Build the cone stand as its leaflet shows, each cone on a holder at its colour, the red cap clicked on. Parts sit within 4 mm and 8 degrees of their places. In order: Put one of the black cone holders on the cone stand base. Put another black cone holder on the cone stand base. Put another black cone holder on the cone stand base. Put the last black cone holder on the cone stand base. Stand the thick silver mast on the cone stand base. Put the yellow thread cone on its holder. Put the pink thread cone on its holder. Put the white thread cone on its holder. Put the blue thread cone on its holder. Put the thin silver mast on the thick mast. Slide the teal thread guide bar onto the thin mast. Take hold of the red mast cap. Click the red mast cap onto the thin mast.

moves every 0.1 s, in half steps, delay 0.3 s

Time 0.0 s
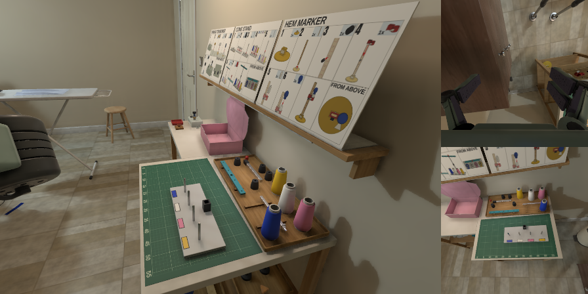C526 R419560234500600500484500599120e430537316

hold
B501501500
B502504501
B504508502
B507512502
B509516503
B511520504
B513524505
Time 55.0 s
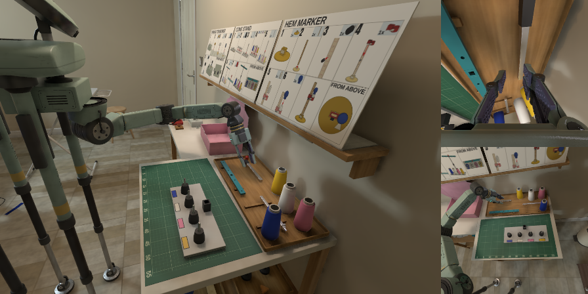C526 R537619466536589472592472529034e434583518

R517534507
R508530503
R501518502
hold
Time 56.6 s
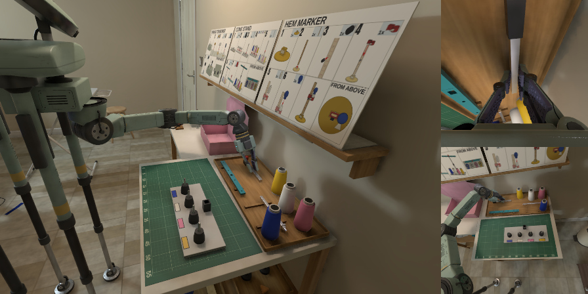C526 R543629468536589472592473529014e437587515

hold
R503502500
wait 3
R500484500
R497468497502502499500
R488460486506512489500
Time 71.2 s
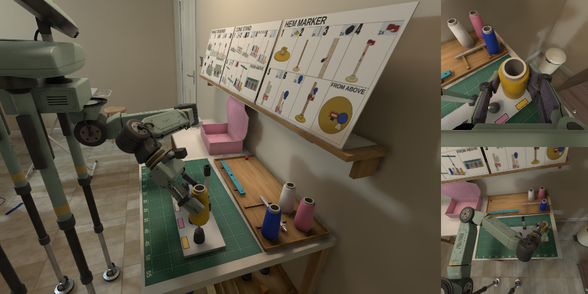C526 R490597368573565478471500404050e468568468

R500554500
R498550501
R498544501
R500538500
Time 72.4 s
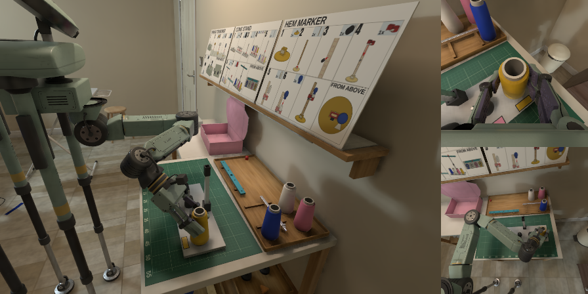C526 R490616367573564478471500404050e468578468

R500500500500500500513
hold
hold
hold
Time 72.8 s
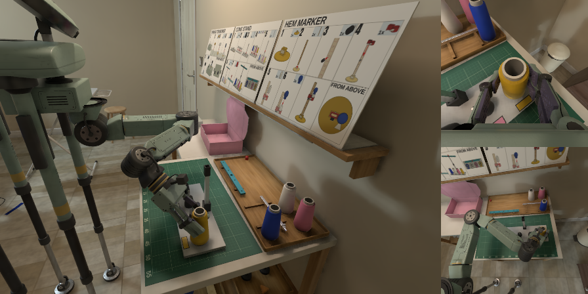C526 R490616367573565478470500405050e468577469

hold
hold
R484492503
R467484510
R454476514
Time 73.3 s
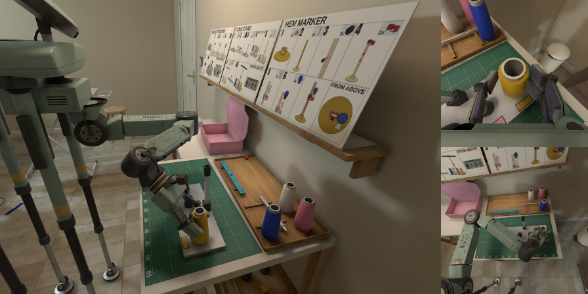C526 R490616367573565478470500405063e468578469

R452470515
R471460512500498503500
R495450507497496505509
R528434502495496510500
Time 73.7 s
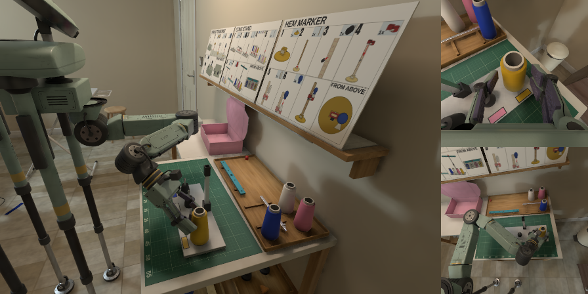C526 R484613369573565477470500405063e468576469

R552424499495494512500
R572430504496488514500
R586444507498480513500
R598470513504472510500
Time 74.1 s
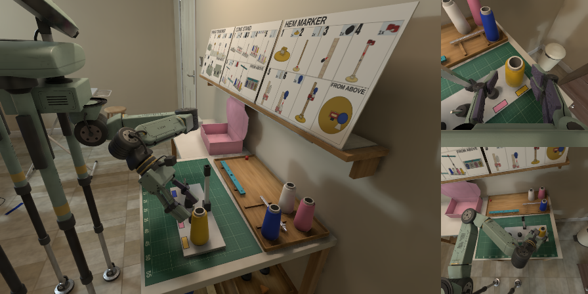C526 R483602371571567477472497404066e468573470

R608488518507466508500
R608502515505466506500
R610508513504468505500
R610512508501470502500
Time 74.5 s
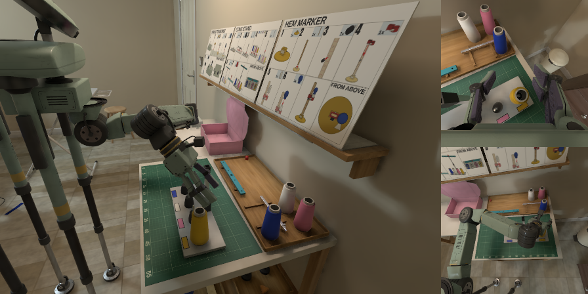C526 R500591372566574486486494401072e468568468

R609514503502474499500
R605522502500478497500
R602532504499480498500
R596550510500482500500
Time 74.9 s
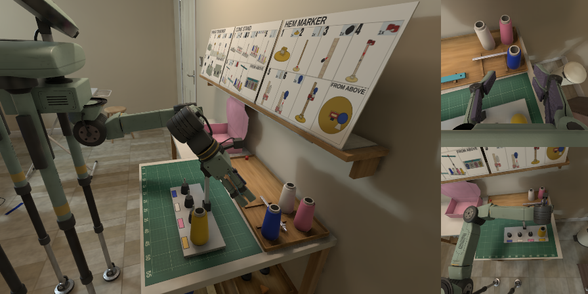C526 R524592375564577504509497400072e469565459

R587560512501486502500
R570560513503490503500
R550552512503492503500
R529534509
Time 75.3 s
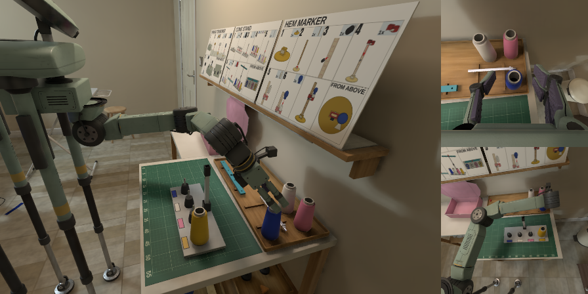C526 R545598376561578514525498403072e470567449

R514520504502500499500
R505510503
R503506500
hold
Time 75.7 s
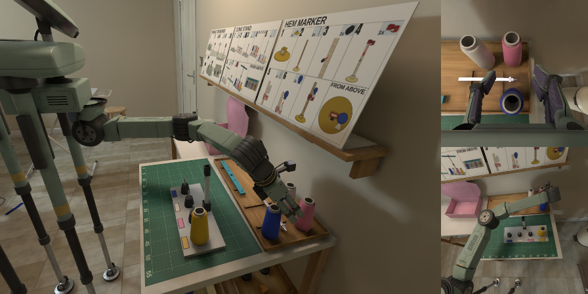C526 R556608378558579519531500405072e471571442

hold
hold
hold
hold
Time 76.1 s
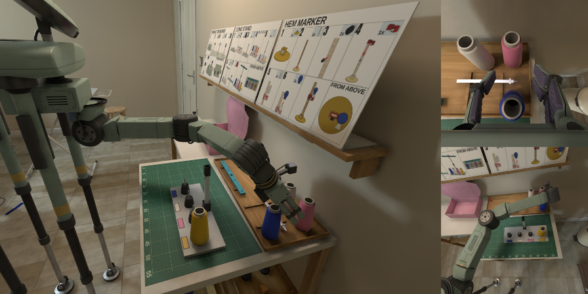C526 R557610379559579519531500405072e471572442

R517508507
R534516515
R548524522
R552524524
R551522522
R545520519
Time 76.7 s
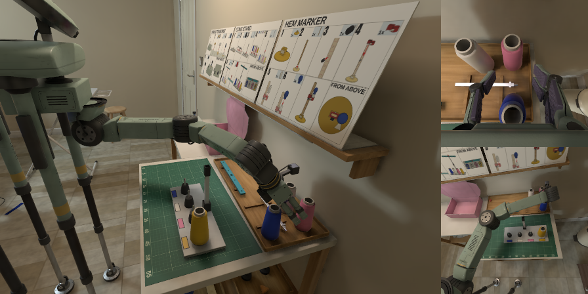C526 R560612380558579519531500405072e471573441

R536516511
R529512509
R517506504
hold
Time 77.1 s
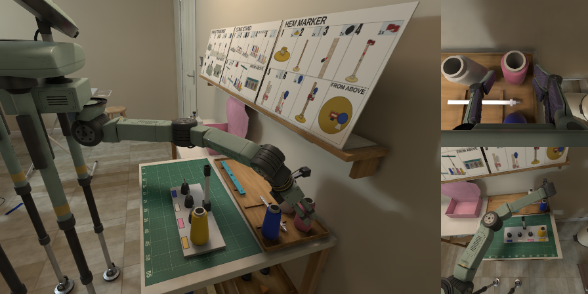C526 R571616385558579519531500405072e471575436

R500500500
R501500502500500500460
R501500502500500500460
R500500500500500500460
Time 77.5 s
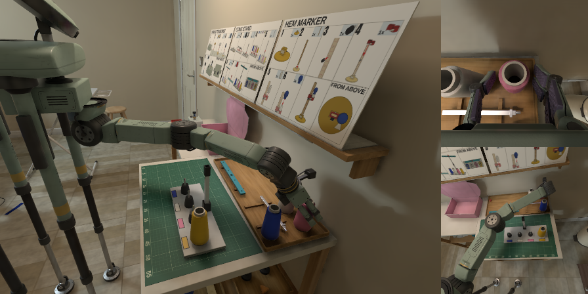C526 R574618386558579519530500405072e470576433

R500500500500500500460
R500500500500500500460
R500500500500500500460
R500500500500500500490
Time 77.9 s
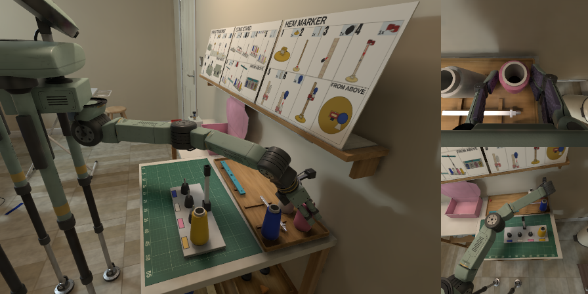C526 R575618386558579519530500405058e470576433

R500500500500500500490
R500500500500500500490
hold
hold
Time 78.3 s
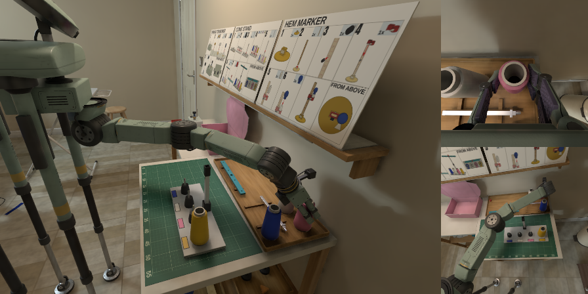C526 R575618386558579519530500405049e470576433

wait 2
R500484500
R499468498500500497500
R489452494499502487500
R478448487500506476500
R465436480500512463500
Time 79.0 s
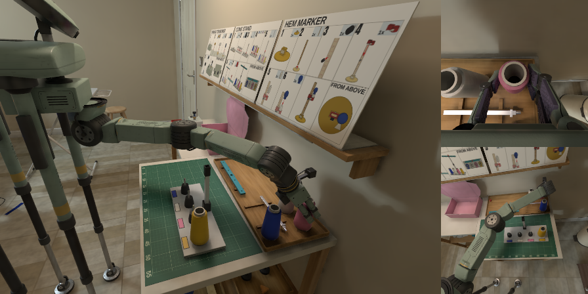C526 R575616386559579519530500405049e470575433

R452424475499518453500
R440418473499522453500
R432420477498524462500e490486580
R423428482497528479500e486484578
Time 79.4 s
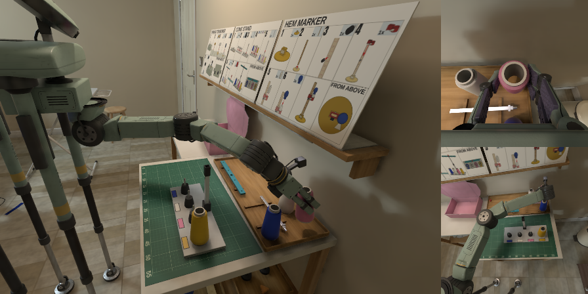C526 R569604383575565515524494403049e471572444

R417438490498532494500e480472578
R408446498499536511500e474466580
R402452503501538523500e474472573
R399462506501532528500e476478558
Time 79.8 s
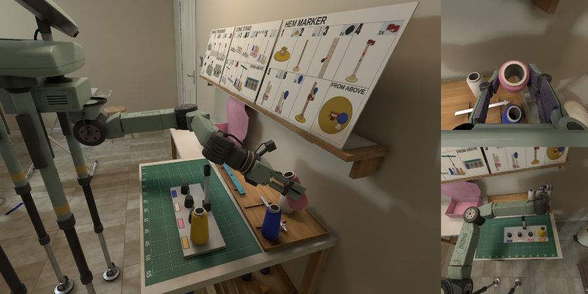C526 R554588379589546498503489401049e469568463

R395470504501522531500e480476538
R394480502502508530500
R392488504505496527500
R391496502505482524500
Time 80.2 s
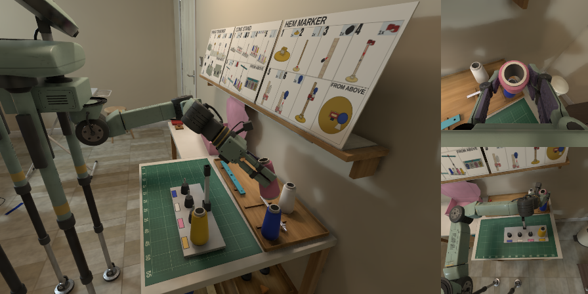C526 R533580379578558478481488403049e464562478

R394504502506474522500
R396520505509468519500
R400536513512468516500
R409554518513468512500
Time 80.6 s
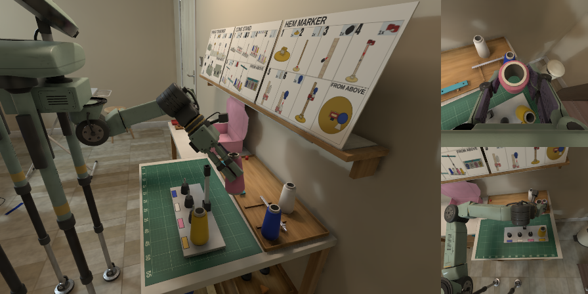C526 R510578380568572483489487401049e462556479

R425564520512472508500e498466467
R445564519511478506500e496468474
R463552519508484503500e500484482
R481534511505490503500
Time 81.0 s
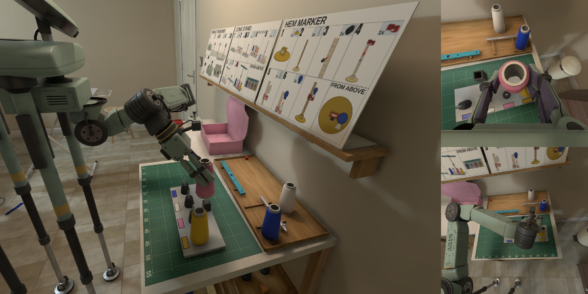C526 R491586383562578503512494401049e463550471

R491518505
hold
R497502500
R500500500
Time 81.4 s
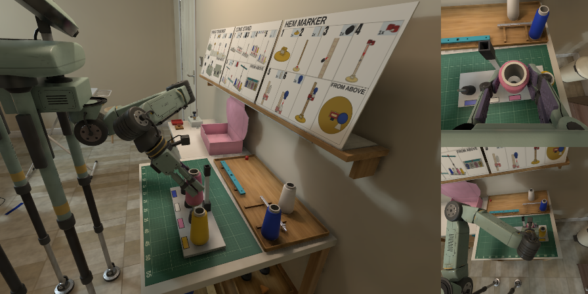C526 R484596386560579513522500402049e463546468

hold
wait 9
R500508500
R500520497
R500536497501500502500
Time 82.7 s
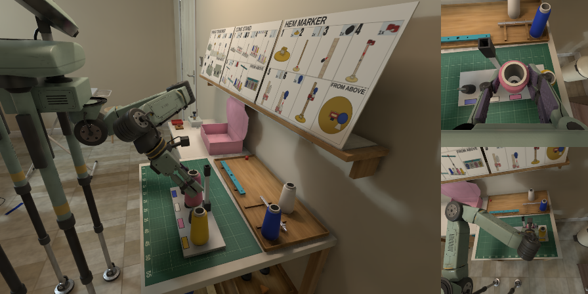C526 R484596387560579513522500402049e463547467

R499548498
R500554500
R500550500
R500544500
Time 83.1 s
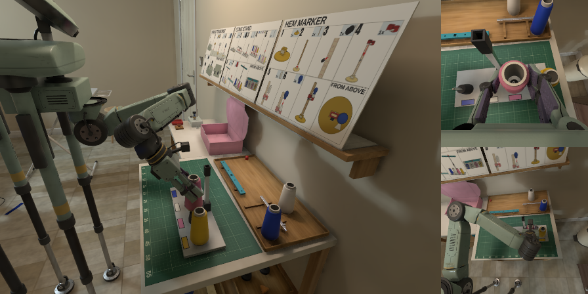C526 R484602386559579514522501403049e464548467

R498538501
R500528500
R500520500
hold
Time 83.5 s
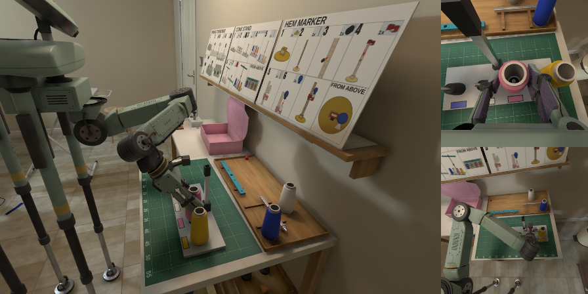C526 R484612386559579514522501402049e465553466

hold
hold
R500500500500500500513
hold
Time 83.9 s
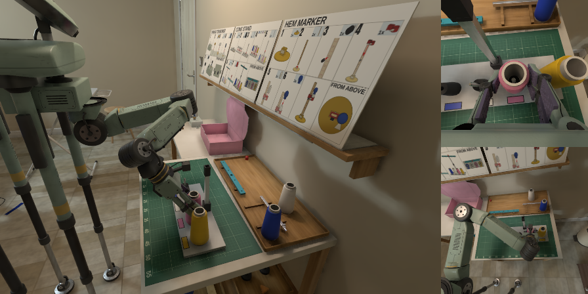C526 R484616386559579514522501402049e466555465

hold
hold
hold
hold
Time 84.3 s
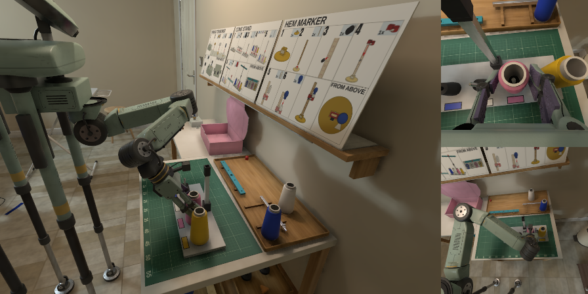C526 R484616386559579514522501402060e466555465

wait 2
R483492496
R464482492
R447472488e492458475
R445468492e487444479
R458454510494506502500
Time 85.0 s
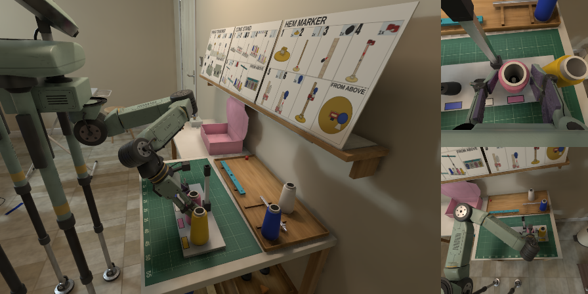C526 R483615386559579514522501402062e466555465

R478442530488512508509
R504432550484516512500
R527428556482516513500
R559434552484510512500
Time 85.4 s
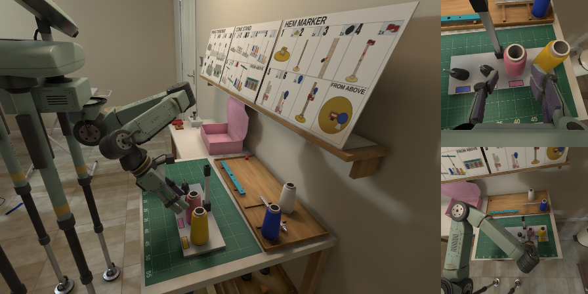C526 R473608385560580512520499402062e464547463

R586448542489504509500
R606464530495498507500
R611478521500496506500e502516506
R611494521503500500500e507520499
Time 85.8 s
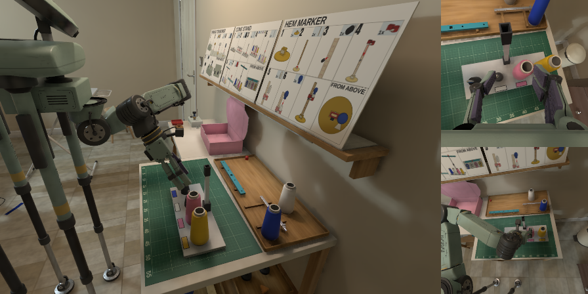C526 R477594395553585496511489401071e455549487

R610508526505508496500
R605524536506520492500
R601538540508528491500
R597550538508530488500
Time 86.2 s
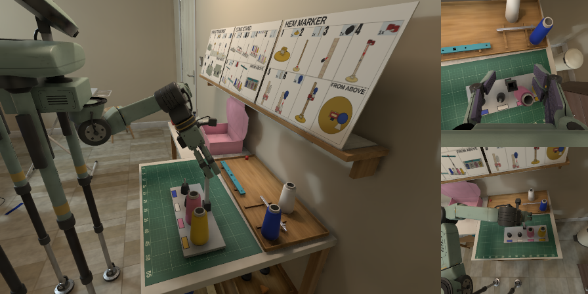C526 R500589401549587495512488401071e455553491

R597556532507530486500
R598556521507524486500
R596554510507518486500
R585548500505512488500
